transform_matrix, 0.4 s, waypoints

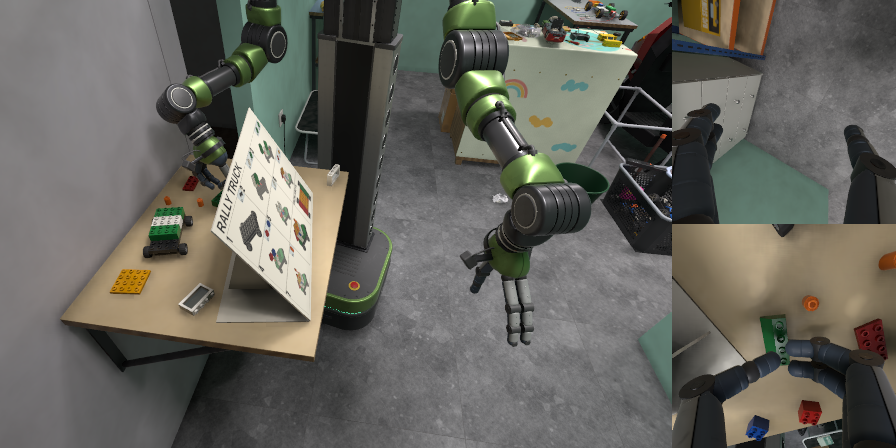R 435 -218 44, 0 -1 -100, -7 -100 1, 5, tips 0 -12 130, 12 10 131, -12 11 131. L 617 500 106, 31 16 -94, -83 -43 -34, 126, tips 0 75 145, 12 -74 147, -12 -74 147. Base. Camera 1073 328 662, -69 -22 -69, -34 94 4
right matrix: 0.997 -0.072 0.000 0.435 -0.072 -0.997 -0.007 -0.218 0.000 0.007 -1.000 0.044; gripper: 0.005; thumb: 0.000 -0.012 0.130; index: 0.012 0.010 0.131; middle: -0.012 0.011 0.131
left matrix: 0.460 -0.833 0.306 0.617 -0.888 -0.433 0.158 0.500 0.001 -0.345 -0.939 0.106; gripper: 0.126; thumb: 0.000 0.075 0.145; index: 0.012 -0.074 0.147; middle: -0.012 -0.074 0.147
base: 0.000 0.000 0.000

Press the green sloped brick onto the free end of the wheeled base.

right matrix: 0.998 -0.063 0.002 0.435 -0.063 -0.998 0.001 -0.218 0.002 -0.001 -1.000 0.018
